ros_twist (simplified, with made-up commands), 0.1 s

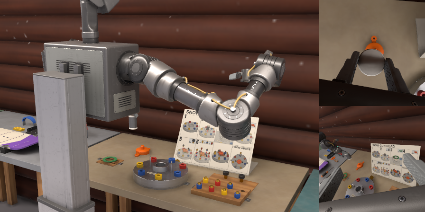R 434 -472 536, 60 76 -23, 76 -64 -14, 110. L 584 278 236, 50 -4 -86, -8 -100 0, 46. Base. Camera -961 -1136 788, 76 60 -23, 62 -79 -1

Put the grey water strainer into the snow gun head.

right_twist: {linear: {x: 0.000, y: 0.000, z: 0.000}, angular: {x: 0.00, y: 0.00, z: 0.00}}
right_gripper: {position: 0.110}
left_twist: {linear: {x: -0.101, y: -0.190, z: 0.060}, angular: {x: -0.01, y: -0.01, z: -0.27}}
left_gripper: {position: 0.036}
cmd_vel: {linear: {x: 0.000, y: 0.000}, angular: {z: 0.00}}
